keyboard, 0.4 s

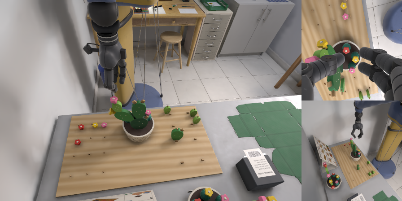R -113 443 474, 1 100 2, 16 -2 99, 24, tips 0 -24 176, 15 22 178, -15 23 178. Base. Camera 740, 3 75 66, 100 -4 0

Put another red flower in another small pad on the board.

> a71 f61 w10 e12 j1
